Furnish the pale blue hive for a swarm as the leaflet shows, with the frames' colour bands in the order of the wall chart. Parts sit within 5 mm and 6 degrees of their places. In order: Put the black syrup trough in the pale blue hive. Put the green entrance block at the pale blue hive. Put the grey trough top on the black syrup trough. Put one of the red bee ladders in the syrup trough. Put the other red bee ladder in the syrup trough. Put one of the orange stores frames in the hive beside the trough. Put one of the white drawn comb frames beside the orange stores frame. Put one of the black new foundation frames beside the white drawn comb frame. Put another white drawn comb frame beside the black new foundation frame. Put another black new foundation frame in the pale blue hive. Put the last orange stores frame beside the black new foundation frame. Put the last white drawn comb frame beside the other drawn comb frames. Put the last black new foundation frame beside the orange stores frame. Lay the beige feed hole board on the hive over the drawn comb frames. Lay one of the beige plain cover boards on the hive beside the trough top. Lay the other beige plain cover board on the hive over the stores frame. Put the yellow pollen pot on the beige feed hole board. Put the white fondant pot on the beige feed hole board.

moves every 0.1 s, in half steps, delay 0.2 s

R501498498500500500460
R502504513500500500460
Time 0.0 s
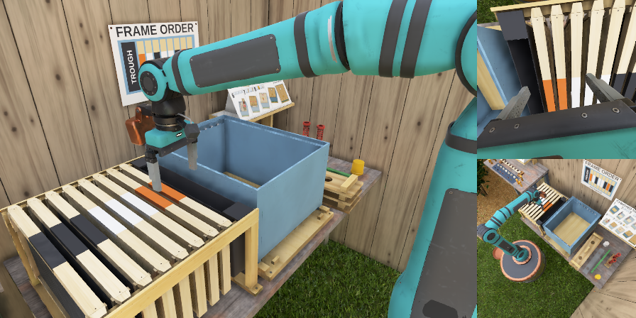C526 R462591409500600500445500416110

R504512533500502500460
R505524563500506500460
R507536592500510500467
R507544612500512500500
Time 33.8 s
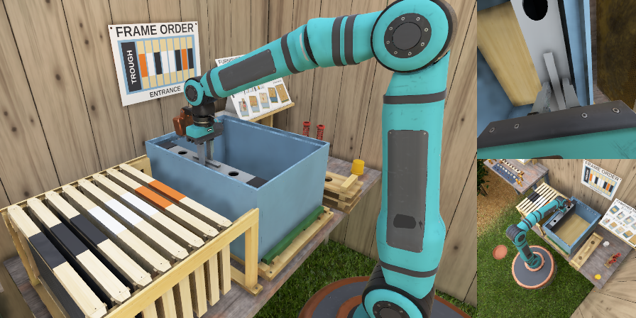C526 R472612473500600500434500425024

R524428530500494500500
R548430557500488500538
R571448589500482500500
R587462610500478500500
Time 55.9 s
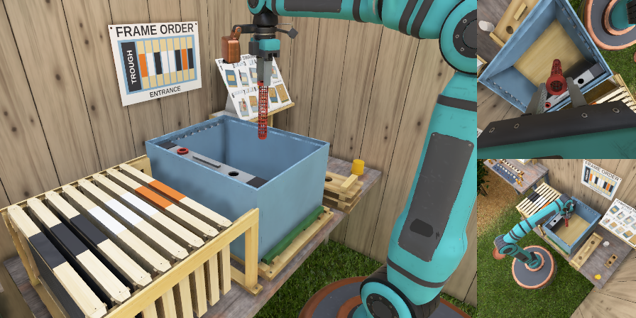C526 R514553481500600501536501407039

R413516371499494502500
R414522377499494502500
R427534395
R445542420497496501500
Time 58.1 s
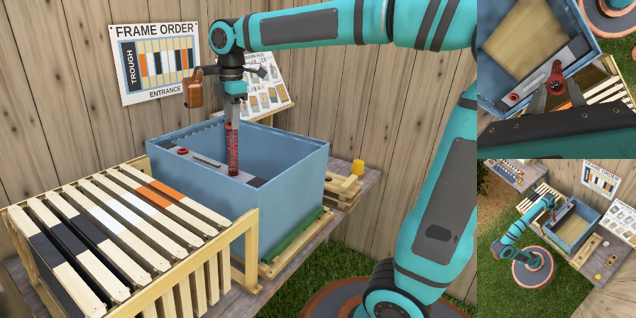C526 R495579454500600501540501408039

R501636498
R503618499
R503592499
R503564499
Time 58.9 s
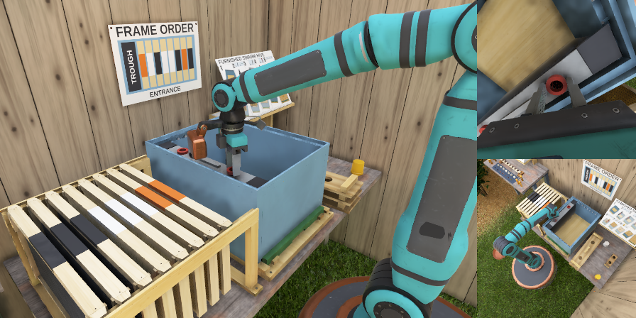C526 R495612454500600501540501408040

hold
hold
hold
hold
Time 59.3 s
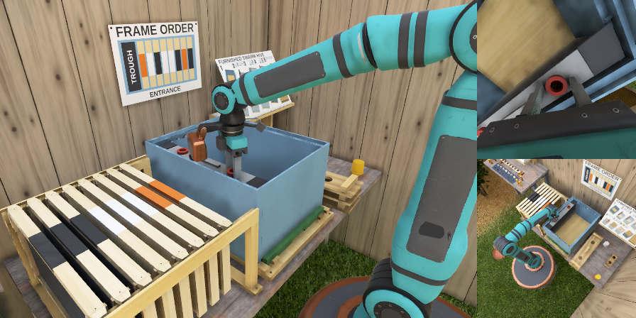C526 R495612454500600501540501408050

R501470498
R493444496500506500500
R468424484500526500500
R436426470500550500485
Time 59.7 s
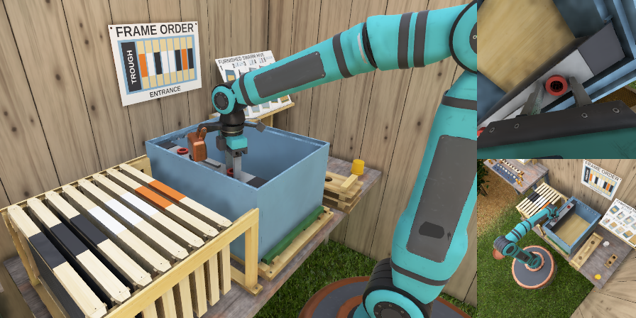C526 R494611454500600501540500408050

R402448453500572500500
R382472444500584500500
R371494435499590502500
R368506433499592502500
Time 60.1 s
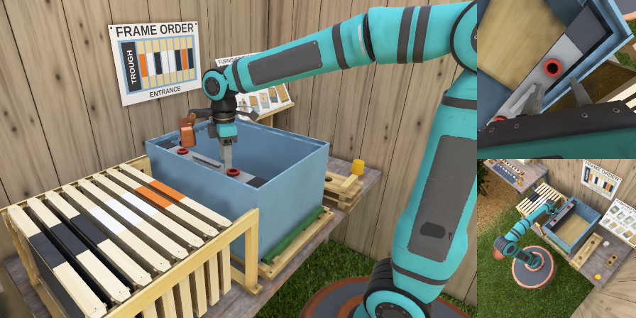C526 R485601450501600501516501401050

R368516433501592503500
R371522435499590502500
R384530440499582502500
R403532451499570502500
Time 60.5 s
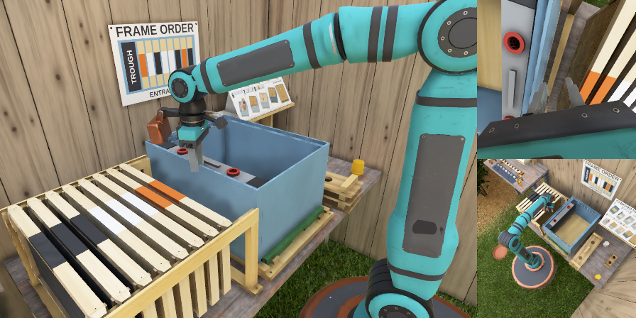C526 R464602440501600501468501405035

R434532466499548502500
R463526481501528503500
R484518491
R496510495
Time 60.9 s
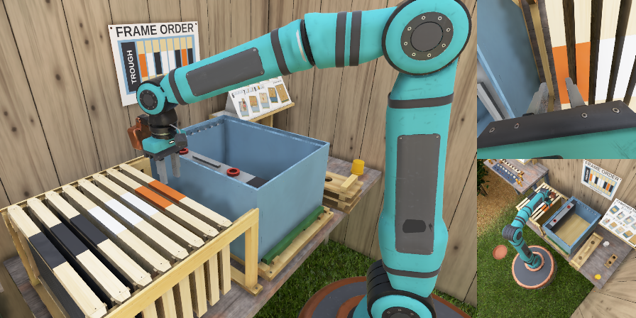C526 R450607432501600500437501423035

R499504497500502500500
hold
hold
hold
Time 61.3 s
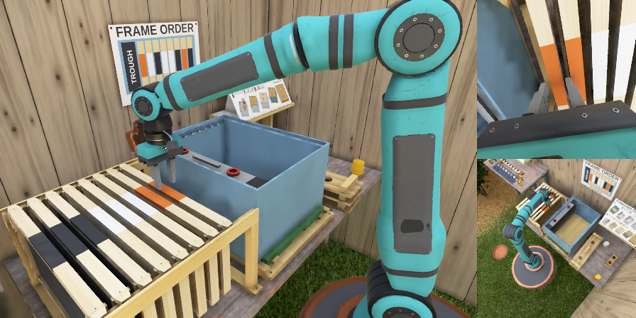C526 R448609431500600500434500425035

hold
hold
R503498502
hold
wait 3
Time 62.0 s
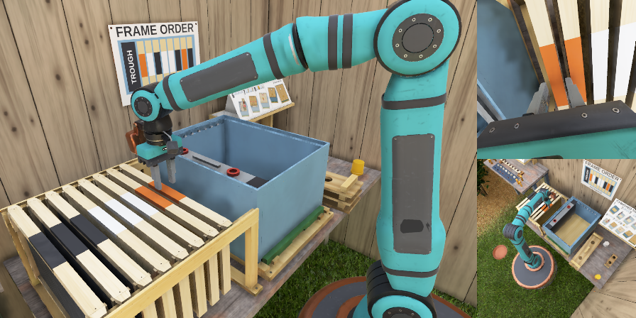C526 R448609432501600500434501425035

R503516502
R503532502499498502500
R503544502
R504544500
R503538499
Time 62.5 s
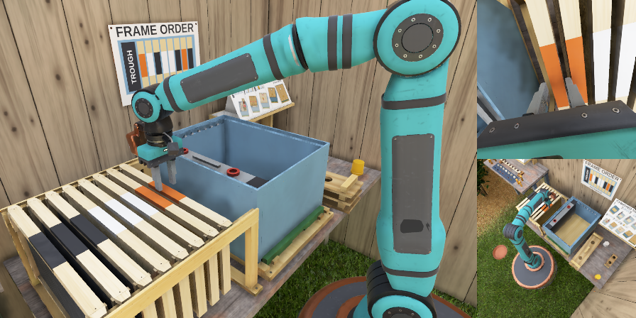C526 R449612432500600500434500425035

R503532499
R503520499
hold
hold
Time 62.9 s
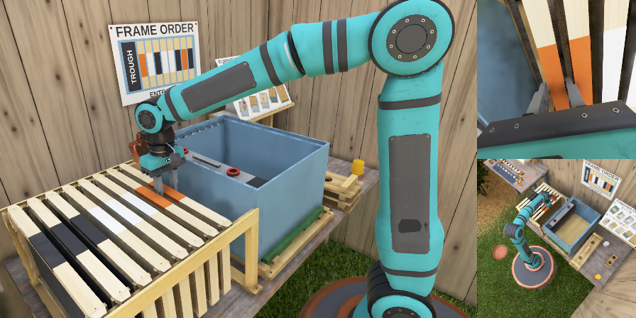C526 R449618432500600500434500424035

R502498501500500500481
hold
hold
hold
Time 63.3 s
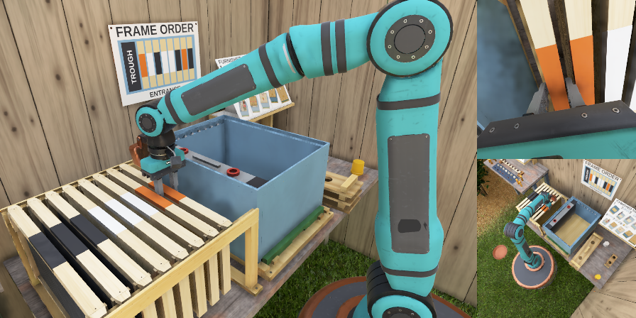C526 R449619432500600500435500424027

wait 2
R502492501
R502486501
R502480501
R503472502
R502466501
R503464499
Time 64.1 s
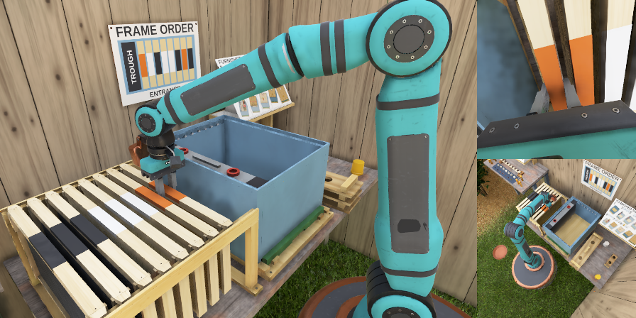C526 R449619432500600500434500425027

R503470499
R503476499
hold
R502484501
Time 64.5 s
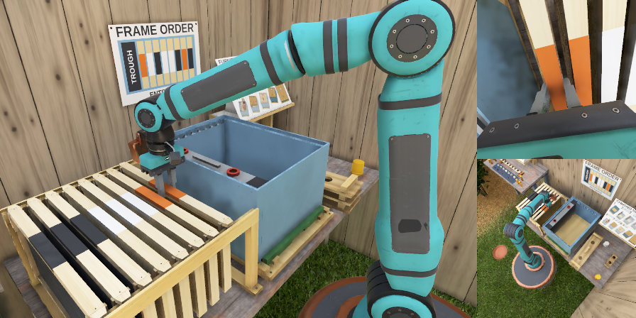C526 R449616432500600500435500424027

hold
hold
hold
R503486499
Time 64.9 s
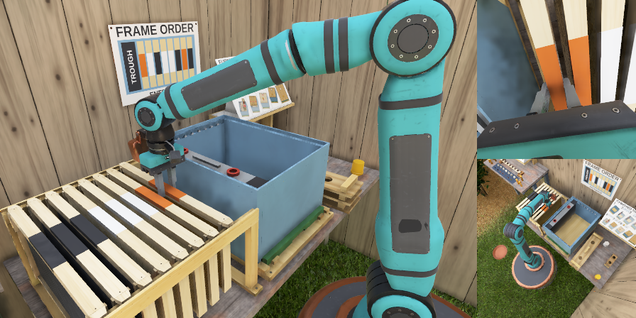C526 R449615432500600500435500424027

R503482499
R503480499
R502478501
R502476501
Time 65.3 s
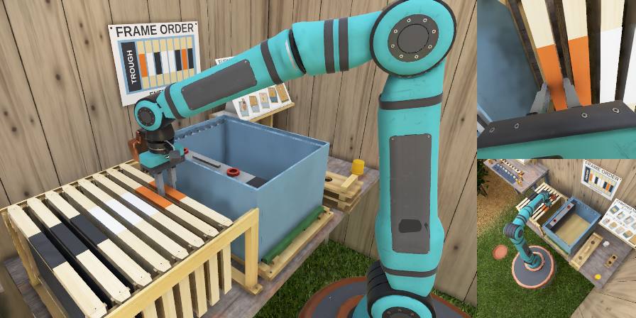C526 R449615432500600500435500424027

R502476501
R503476499
R503476499
R503476499
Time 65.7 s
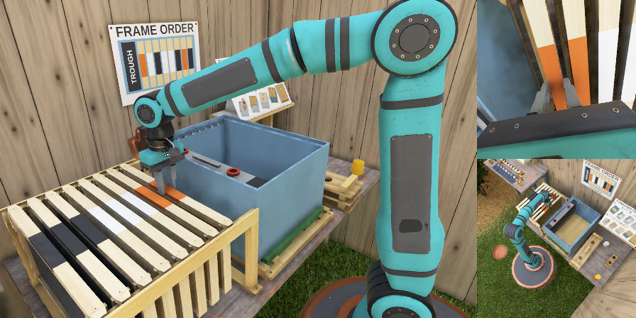C526 R449613432500600500435500424027

R500482500
R500490500
hold
hold
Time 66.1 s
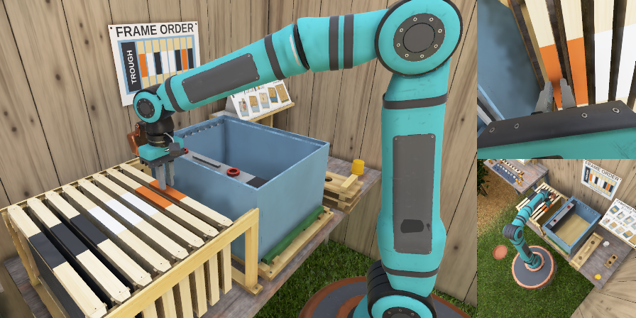C526 R449610432500600500435500424016

hold
hold
R503498502494500506528
R505498503486500513500
R507500504476500521500
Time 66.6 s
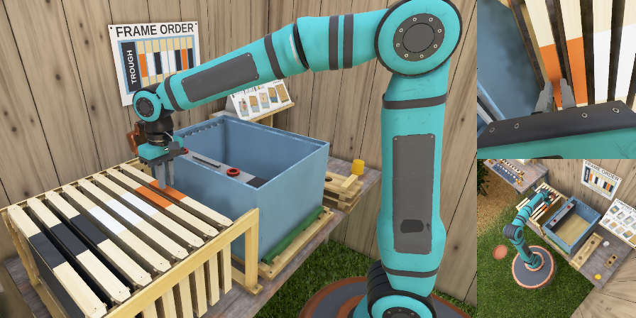C526 R449610432500600499435499424023

R508500507469500526500
R509500508466500531500
R509498508463500532500
R509496508464502535500
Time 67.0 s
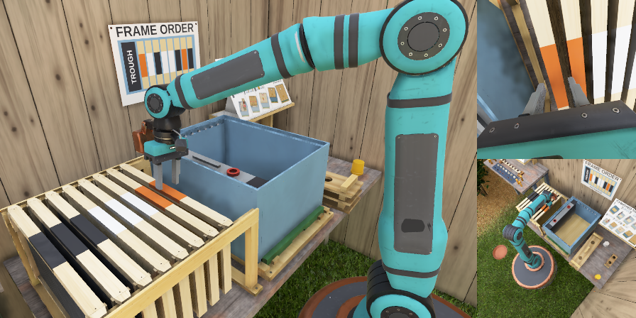C526 R450610433488598485436481426044

R508496509465502533500
R507496508470502529500
R506496506475500523500
R505496503482500515500
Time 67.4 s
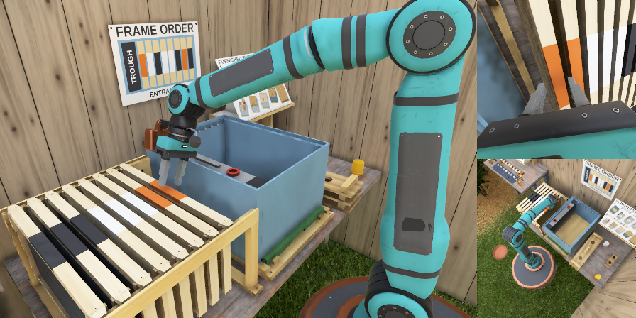C526 R451610434472590468441457432044

R503496502490500510500
R503496502494500506500
hold
hold
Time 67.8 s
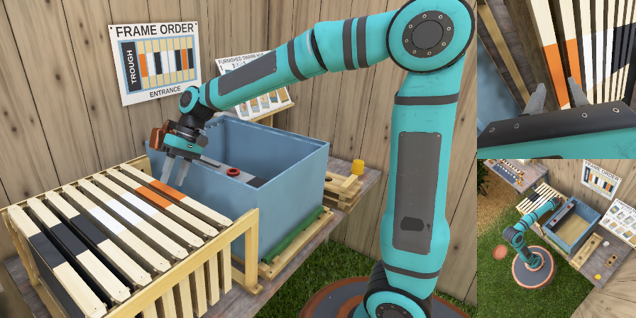C526 R451610435465585461444448436044

hold
R497510494
R492522486
R488530484498500499500
R488528484
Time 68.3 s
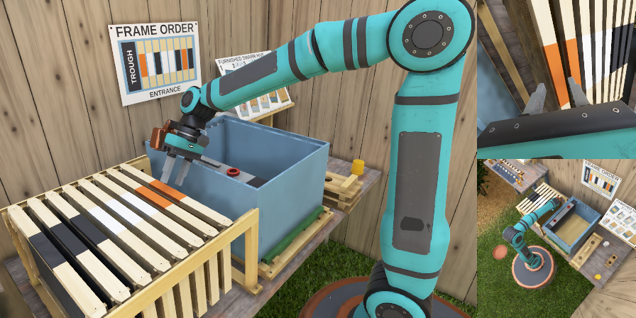C526 R451610434465585460444447436044

R491522488
R493518489
hold
hold
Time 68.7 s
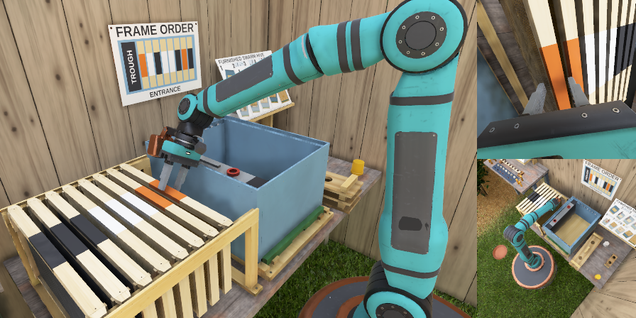C526 R449615432466585460444447436044

hold
R501498498500500500472
hold
hold
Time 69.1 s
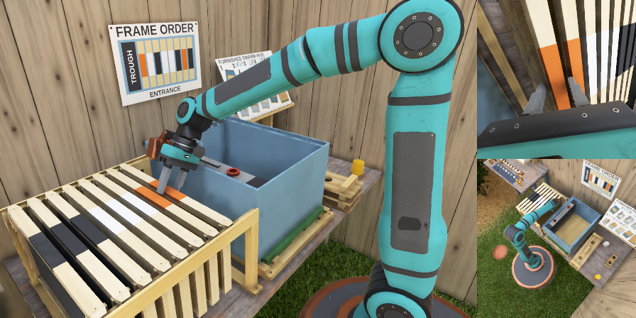C526 R449616431465585460444447436043

hold
hold
hold
R501498498
hold
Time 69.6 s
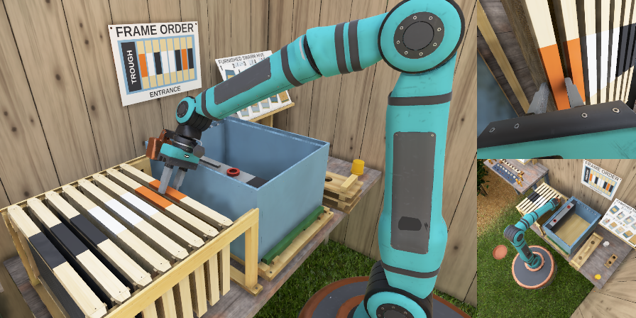C526 R449616431466585460444448436033

R502496501
R502494501
R502492501
R502490501
R502488501
R502486501
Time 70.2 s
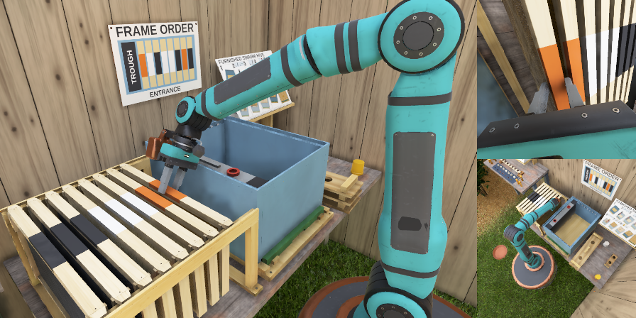C526 R449615431466585460444448436032

R502484501
R502482501
hold
R503484499
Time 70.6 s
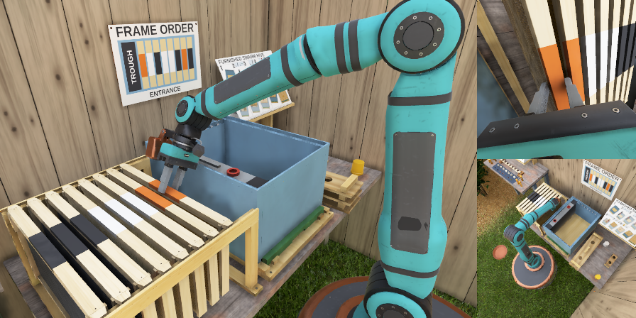C526 R449615432466585460444448436032

hold
R499498497499500502500
hold
hold
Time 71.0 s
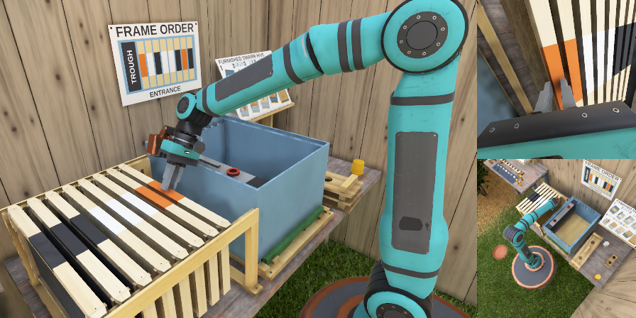C526 R449613432466585460444447436017

R501498498500500500500
hold
hold
hold
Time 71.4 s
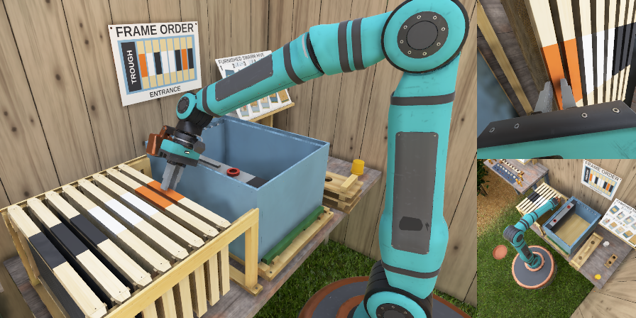C526 R449613432466585460444447436017

hold
R501500498500500500533
R498506496499500502500
R497512494
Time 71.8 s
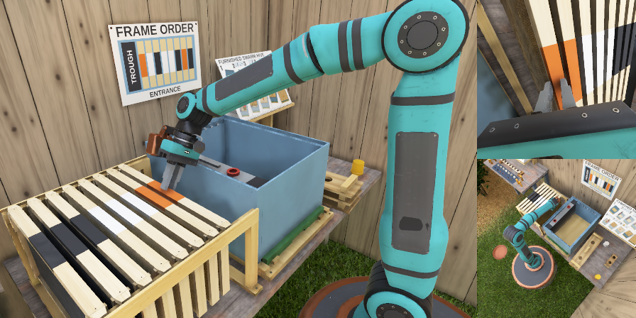C526 R449613432466585460444448436019

R497518494
R498516496
R501514498
R503510499503500499500
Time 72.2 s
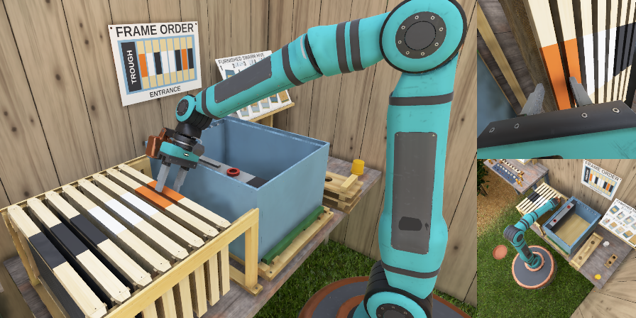C526 R448615431465585460444447436050

R505508503506500494500
R507504504510500490500
R509502508514500487500
R510502510518500485500
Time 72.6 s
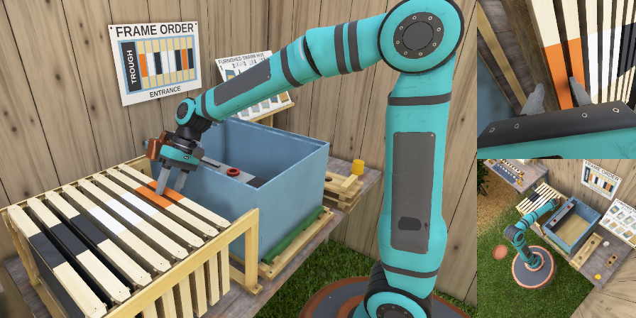C526 R449617431467586462443449435050

R511502513523500481500
R513500514526500478500
R514500515528500475500
R516502516531500474500
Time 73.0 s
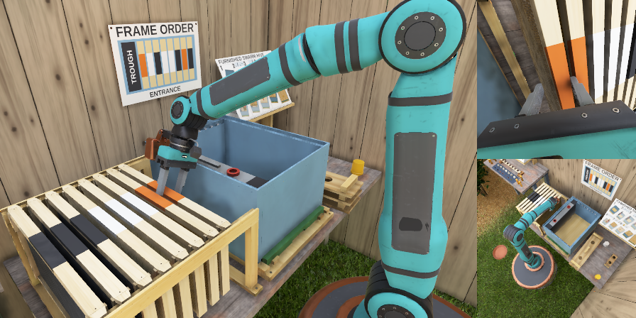C526 R450617433476593472439463430053

R517500519531500474500
R518502517531500474507
R514500512528500475500
R509500508525500477500
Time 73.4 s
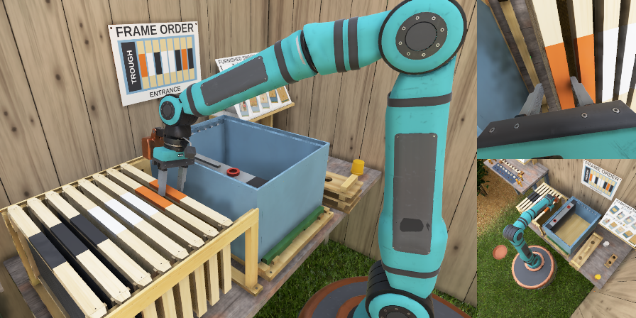C526 R451617434487598485435480426053

R503500502521500480500
R500500500518500485500
hold
R501498498
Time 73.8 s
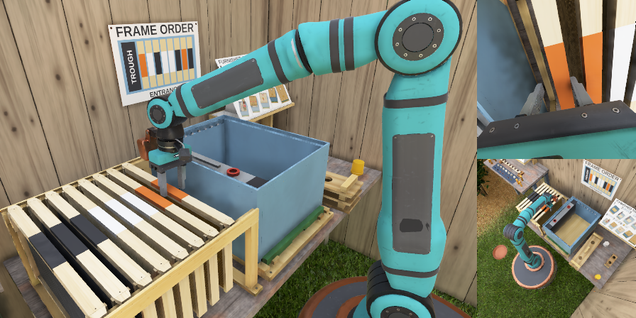C526 R452617435498600497434496425050

hold
hold
hold
hold
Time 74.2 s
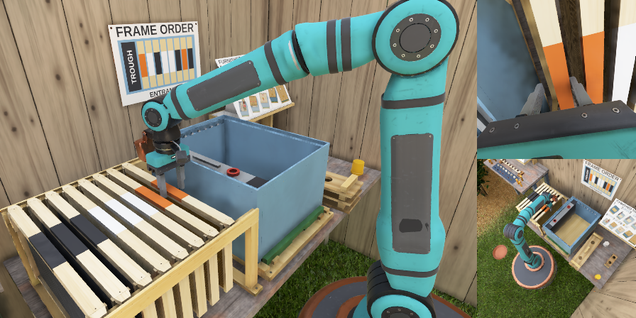C526 R452617435500600500434500425050

R496498495
R494500490501500498500
R491504488
R493510489501500498489
R495518493
R498528496
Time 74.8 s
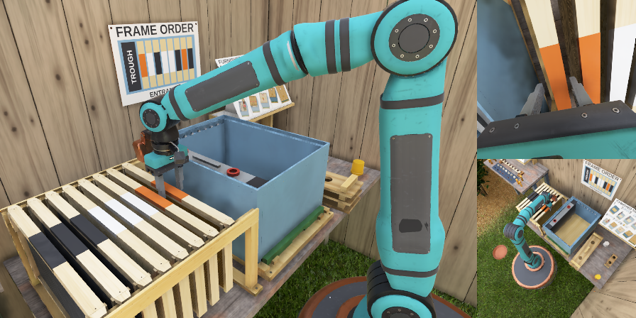C526 R451617434500600500434500425050

R501534498
R501540498
R503536499
R501528498
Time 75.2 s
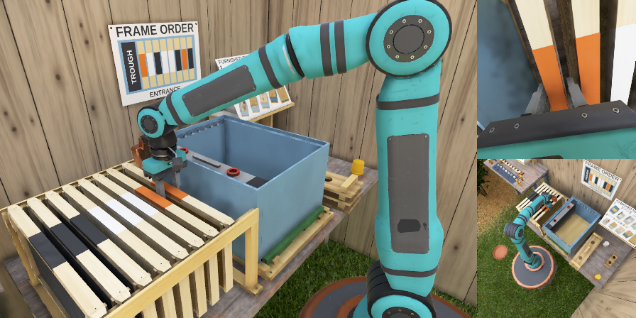C526 R450622433501600500434501425039

R502518501
hold
R502504501
hold
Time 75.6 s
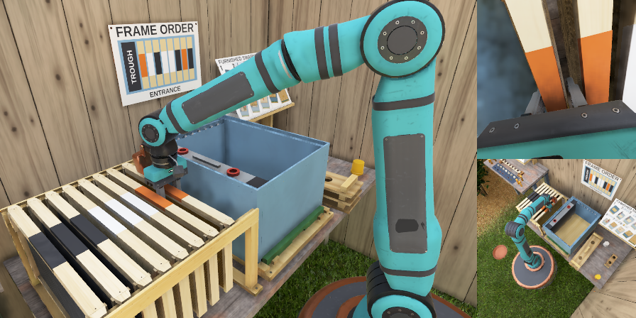C526 R450626433501600500434501425039

R503498499499500502476
hold
hold
hold
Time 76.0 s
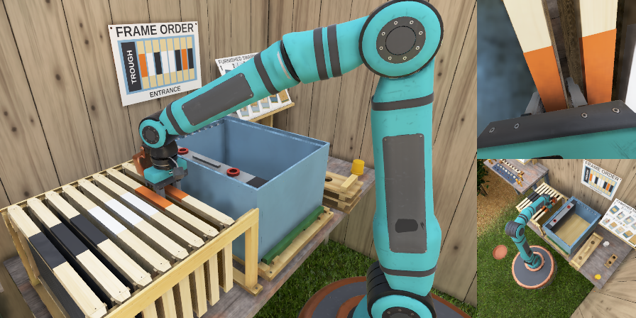C526 R450627433500600500434500425027

R503498499500500500500
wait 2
R503496499
R503494499501500498500
R503492499502500497500
R503492502505500496500
R503490502506500494500
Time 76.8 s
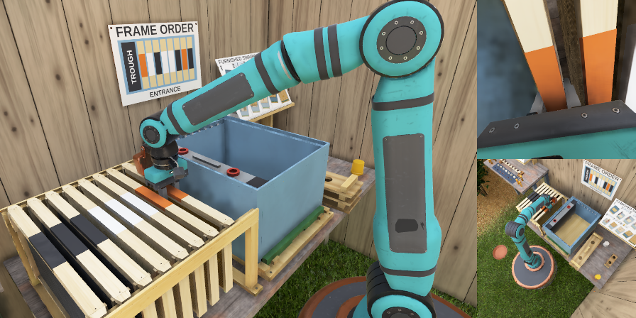C526 R450627433500600500434500425027

R503488502508500493500
R505488503509500492500
R505486503510500490500
R505486503512500491500
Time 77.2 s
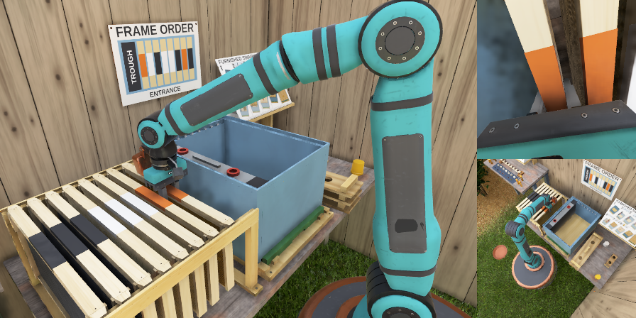C526 R450627434503600503434505425027

R504486505512500491500
R504486505512500491500
R506484506513500489500
R506484506513500489500
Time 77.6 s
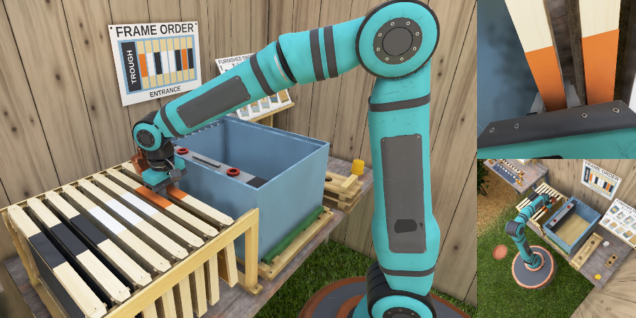C526 R451626434508599509435512425027

R504484505513500489500
R504482505513500489500
R504482505513500489500
R506480506514500487500
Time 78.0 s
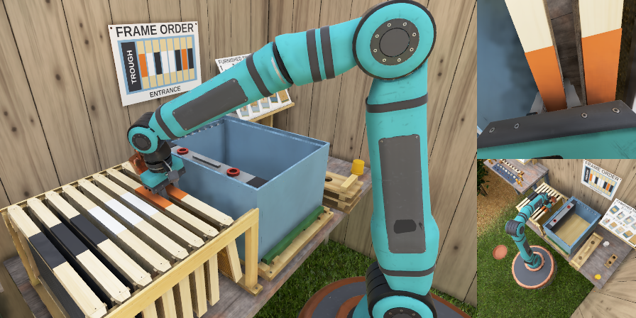C526 R452626435514598515435520426027

R507478504514500487500
R507478504514500487500
R505478503514500487500
R505478503513500489500
